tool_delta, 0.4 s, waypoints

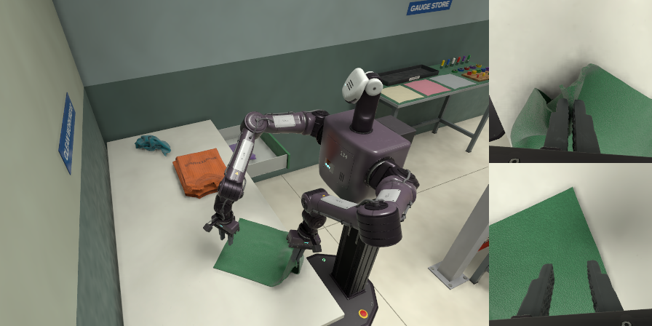R -103 1008 820, -1 100 0, -78 0 63, 34. L 165 980 703, -25 96 -11, -96 -26 -7, 4. Base. Camera 1921, -2 60 80, 100 3 0

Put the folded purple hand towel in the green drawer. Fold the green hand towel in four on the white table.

R550484566501499465500 L500500500500500500498 B500500500
